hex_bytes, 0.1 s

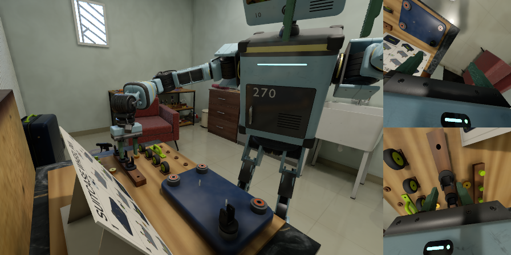R -251 337 668, 0 100 0, -79 0 -61, 45. L 242 -74 370, 0 100 0, 83 0 -56, 110. Base. Camera 439, 1 31 95, 100 -3 0

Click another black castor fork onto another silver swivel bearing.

800801820800800800967800800800800800800000800800800
